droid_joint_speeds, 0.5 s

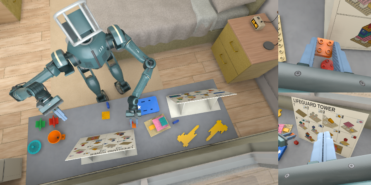R joints 96 76 -52 119 -96 80 31, 464 -314 418, 80 18 -58, 22 -98 1, 0. L joints 73 22 -85 80 -134 46 42, 638 8 75, 63 -36 -68, -49 -87 1, 30. Torso joints 296. Base. Camera 832 -36 1256, -32 17 -93, 51 86 -2

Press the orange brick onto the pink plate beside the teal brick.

[0.00, 0.00, 0.00, 0.00, 0.00, 0.00, 0.00, 0.95, 0.07, 0.02, 0.10, -0.45, 0.08, 0.00, -0.05, 0.83, 0.000, 0.000, 0.000, 0.000]
